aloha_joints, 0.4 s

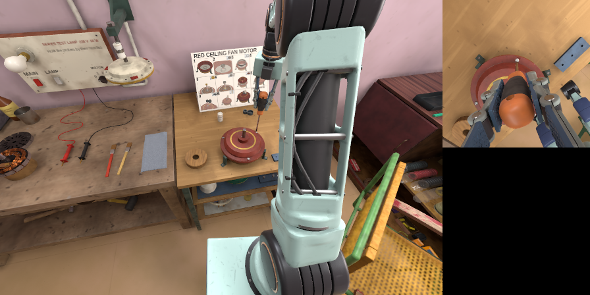R joints -7 29 -17 84 8 68 -168, 562 -49 231, -1 -1 -100, -39 -92 1, 31. Torso joints 419. Base. Camera -4 132 670, 62 -2 -78, -4 -100 0
[-0.120, 0.511, -0.297, 1.471, 0.147, 1.195, -2.933, 0.23, 0.419, 0.000, 0.000, 0.000]

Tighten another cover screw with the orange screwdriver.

[-0.115, 0.518, -0.296, 1.474, 0.149, 1.185, -2.935, 0.01, 0.419, 0.000, 0.000, 0.000]
